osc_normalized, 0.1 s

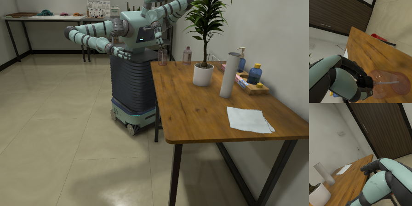R 481 -378 874, 63 75 -21, 77 -64 0, 81, tips 13 -10 103, 18 89 104, 3 90 105. L 471 -124 882, 25 34 -91, -80 60 0, 21, tips 13 -21 105, 20 -55 106, 5 -54 105. Base. Camera 1388 -991 1180, -65 58 -49, 65 76 2

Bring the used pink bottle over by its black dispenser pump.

[0.000, -0.009, -0.004, 0.000, 0.000, 0.000, -1.00, 0.000, 0.000, 0.000, 0.000, 0.000, 0.000, 0.000, 0.000, 0.000, 0.000, -0.009, -0.001, 0.000, 0.000, 0.000, 0.84, 0.000, 0.000, 0.000, 0.000, 0.000, 0.000, 0.000, 0.000, 0.000, 0.009, 0.026, -0.006]
